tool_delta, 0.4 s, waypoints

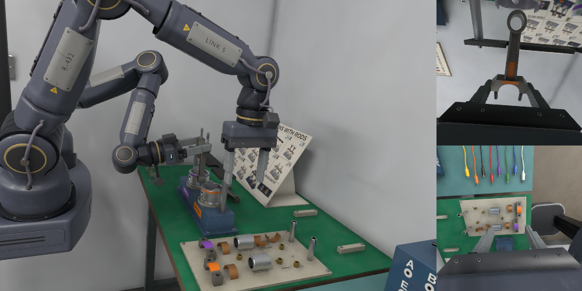R 81 240 661, 0 100 0, -92 0 -38, 68. L -24 241 917, 92 -20 35, -35 -1 94, 74. Base. Camera 484, 3 25 97, 100 -10 0

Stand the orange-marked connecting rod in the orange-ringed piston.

R500500500 L507501527500500499490
